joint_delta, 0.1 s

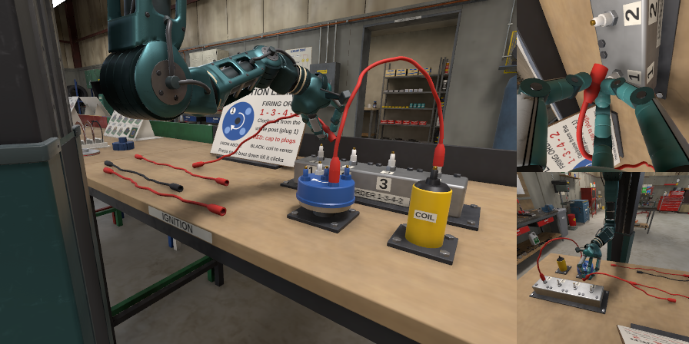R joints -29 -14 121 -45 -45 -112, 454 136 154, 58 24 -77, -80 33 -50, 7, tips 0 -24 151, 4 2 153, -6 3 154. Torso joints 819. Base. Camera 3 -427 234, 42 87 -25, 90 -43 0

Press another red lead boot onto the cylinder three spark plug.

R550537493519445580516t500519491i472484476m529483475
